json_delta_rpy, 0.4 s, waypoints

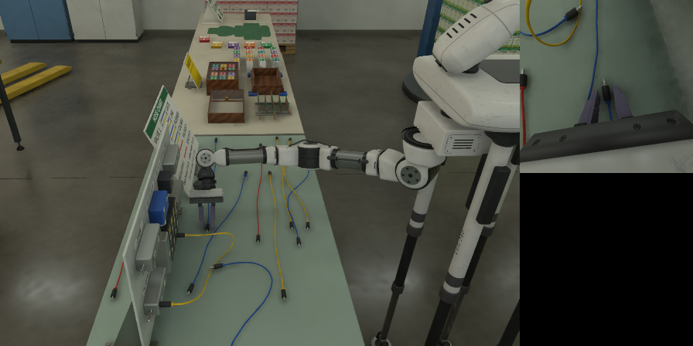R 885 -67 16, -2 57 -82, 100 1 -2, 25. Base. Camera 763 1075 939, -4 -85 -53, -100 4 1

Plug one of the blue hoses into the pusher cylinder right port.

{"arm": {"position": {"x": 0.2, "y": 0.0, "z": 1.0}, "rotation": {"roll": 0.1, "pitch": 0.4, "yaw": 0.0}, "grip": 0.00}, "base": {"forward": 0.3, "left": 0.1, "turn_left": 0.0}}
